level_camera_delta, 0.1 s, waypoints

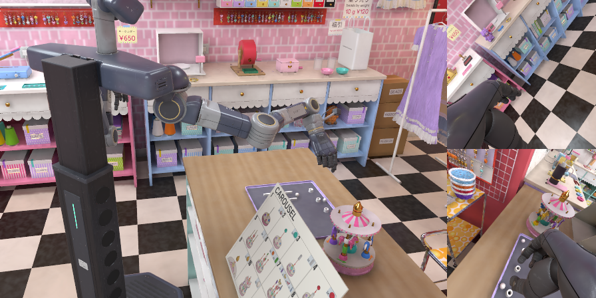R 421 699 1283, 25 97 5, 22 0 -98, 12, tips 15 27 124, 15 66 125, 6 44 75, -10 40 66, -21 39 60. L -466 640 1750, 0 100 -1, -16 -1 -99, 96, tips 15 12 123, 21 -106 124, 4 -106 125, -13 -107 122, -28 -104 102. Base. Camera 858, 1 44 90, 100 -3 0

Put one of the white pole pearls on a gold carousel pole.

R500515500500500500501t500500500i499500500m500500500r500500499l500500500 L500500500500501500500 B499499500
